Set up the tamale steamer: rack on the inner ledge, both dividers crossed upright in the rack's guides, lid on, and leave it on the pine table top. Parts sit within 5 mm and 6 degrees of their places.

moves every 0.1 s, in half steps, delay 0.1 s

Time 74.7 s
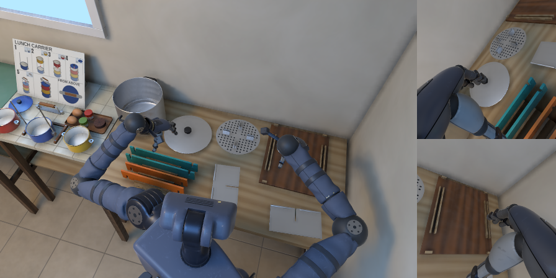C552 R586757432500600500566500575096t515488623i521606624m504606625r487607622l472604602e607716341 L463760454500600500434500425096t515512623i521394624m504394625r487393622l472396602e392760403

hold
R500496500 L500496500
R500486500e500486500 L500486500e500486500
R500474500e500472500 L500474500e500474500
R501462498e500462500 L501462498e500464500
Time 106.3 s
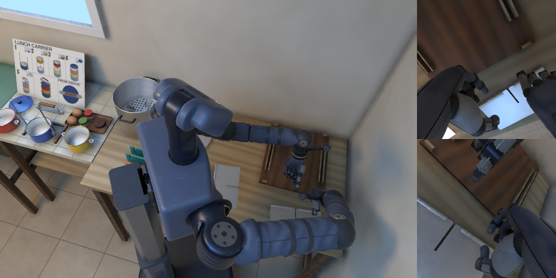C552 R618813403497598480516520597012t517528606i518566607m506543574r490540566l479539560e593707337 L601796422488558419490418443027t515482624i515424626m506456575r490460566l479461560e524751460

hold
hold
hold
hold
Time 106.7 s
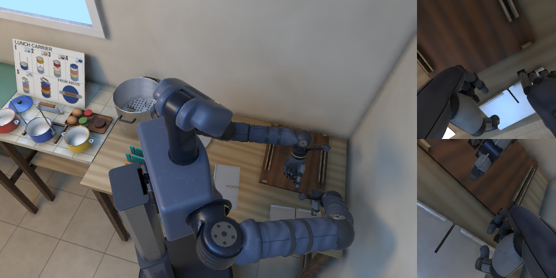C552 R618813403496598481516520597012t517528606i518566607m506543574r490540566l479539560e593707337 L601796422488558419490418443027t515482624i515424626m506456575r490460566l479461560e524751460

R499500502
L498500499
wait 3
R499520502498500499500
R501540503e489544507
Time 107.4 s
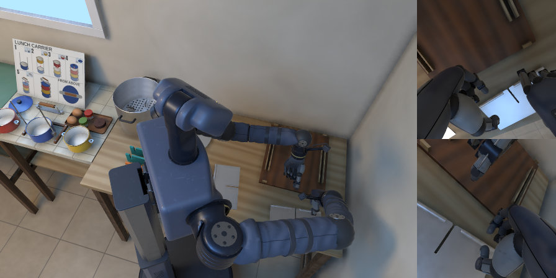C552 R618814403497598481516520597012t517528606i518566607m506543574r490540566l479539560e592708338 L601796421488558419490418443027t515482624i515424626m506456575r490460566l479461560e523751460

R499544502e486554500
R501538498e487544499
R501532498
R500528500
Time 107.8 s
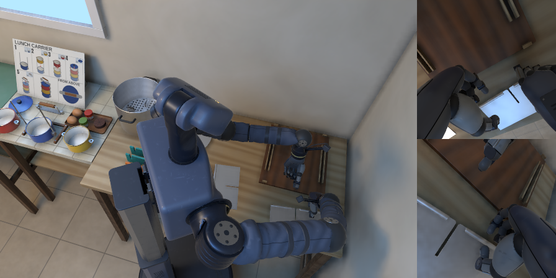C552 R618823403497598480516521596012t517528606i518566607m506543574r490540566l479539560e589718338 L601796422488558419490418443027t515482624i515424626m506456575r490460566l479461560e523751460

R500518500
hold
hold
Ri499501502
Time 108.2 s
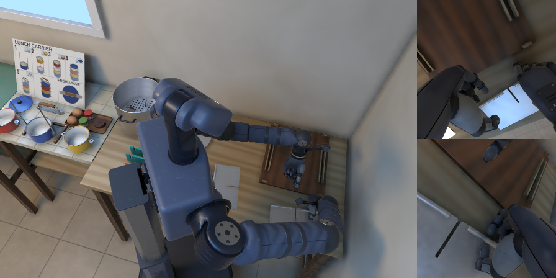C552 R618825403497598480517520597011t517528606i518565606m506543574r490540566l479539560e588720339 L600796421488558419490418443027t515482624i515424626m506456575r490460566l479461560e523751460

Rt500504501i500498502
Rt500505500i500497501
Rt500504500i500496501
Ri500496501
Rt500502500i500496500
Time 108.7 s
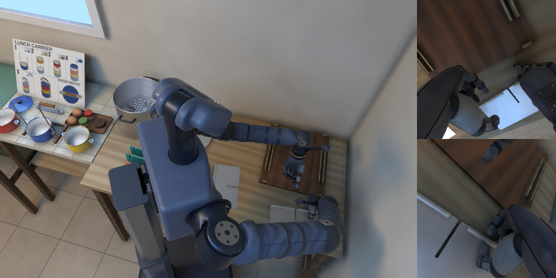C552 R618825403497598480517520597005t517532606i518562607m506543574r490540566l479539560e588720339 L600796422488558419490418443027t515482624i515424626m506456575r490460566l479461560e523751460

Ri500495500
Rt500503500i500495500
R500504500i500501500
Rt500503501i500501500
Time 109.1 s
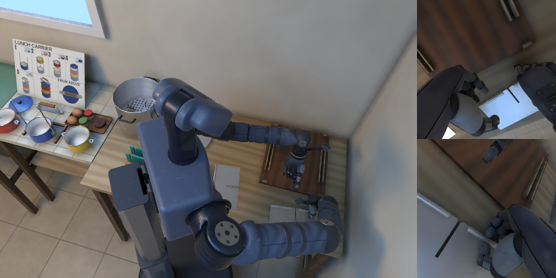C552 R618825404497598480517520597001t517534606i518558608m506543574r490540566l479539560e588720339 L600796422488558419490418443027t515482624i515424626m506456575r490460566l479461560e523751460

hold
Rt501503501
hold
Rt500502501
